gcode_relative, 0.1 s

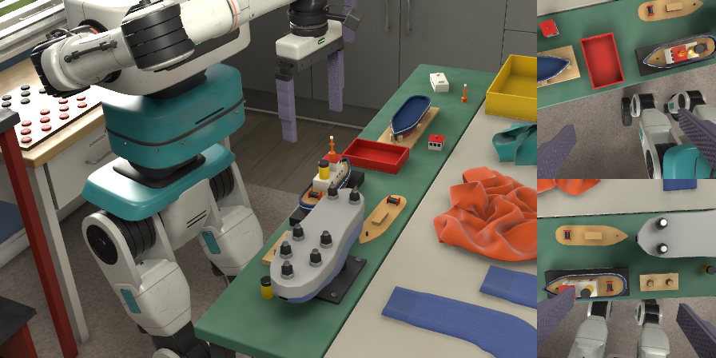R 371 32 1048, 0 0 -100, 0 -100 0, 128. L 226 301 1073, 2 -12 -99, 10 -99 12, 128. Base. Camera 1089 -901 1641, -57 64 -52, 77 63 -7

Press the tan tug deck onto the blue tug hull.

T2 G91 G1 X2.8 Y-2.4 Z-1.6 A-1.3 B0.1 C0.5 S128.0
